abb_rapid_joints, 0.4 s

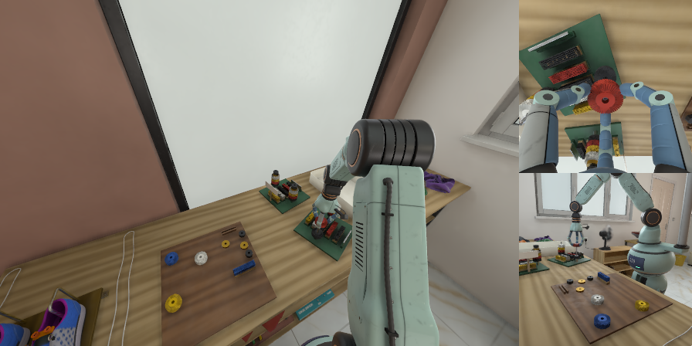R joints 38 32 103 5 41 -101, 388 -306 149, -1 0 -100, 50 87 0, 48, tips 0 -32 146, 28 16 146, -27 16 146. Torso joints 311. Base. Camera 48 172 780, 73 -36 -58, -44 -90 0
MoveAbsJ [37.7,32.3,103.1,4.5,41.1,-101.4], vmax, fine, tool0;
g_MoveTo 47.7;
Set_thumb [0.0,-32.2,146.0];
Set_index [27.6,15.9,145.9];
Set_middle [-27.2,15.8,145.8];
Set_torso [310.7];
Set_base [0.0,0.0,0.0];

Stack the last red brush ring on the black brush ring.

MoveAbsJ [37.4,38.6,103.6,5.3,34.3,-101.9], vmax, fine, tool0;
g_MoveTo 32.8;
Set_thumb [0.0,-24.5,144.1];
Set_index [15.6,10.6,141.9];
Set_middle [-15.9,10.0,141.8];
Set_base [0.2,0.0,0.0];
